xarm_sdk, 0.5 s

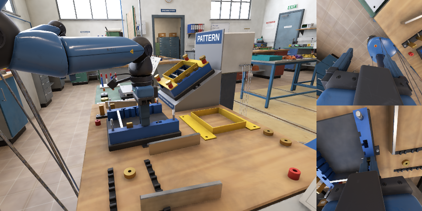R 312 -234 77, 0 0 -100, -57 -82 0, 9. L 336 299 175, 0 0 -100, 0 -100 0, 94. Base. Camera -64 -588 313, 74 58 -34, 60 -80 -4
right.set_servo_cartesian([311.9, -233.7, 76.5, 179.8, 0.2, -34.9])
right.set_gripper_position(83)
left.set_servo_cartesian([336.4, 298.7, 175.2, 179.9, -0.1, 0.0])
left.set_gripper_position(850)
base.move(0.0, 0.0, 0.0)

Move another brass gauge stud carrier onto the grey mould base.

right.set_servo_cartesian([311.9, -233.7, 75.3, 179.8, 0.1, -34.9])
right.set_gripper_position(219)
left.set_servo_cartesian([336.6, 298.7, 175.3, 179.9, -0.1, 0.0])
base.move(0.1, -0.2, 0.0)
